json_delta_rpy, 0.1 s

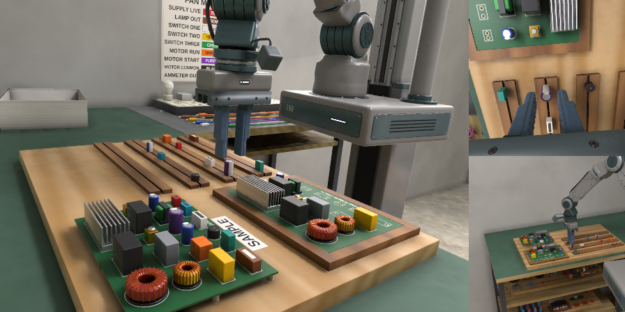R 531 285 73, 0 -1 -100, 99 14 0, 25. Camera 784 785 216, -45 -86 -26, -89 45 6

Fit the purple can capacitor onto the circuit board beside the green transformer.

{"arm": {"position": {"x": 0.1, "y": -2.0, "z": -9.1}}}
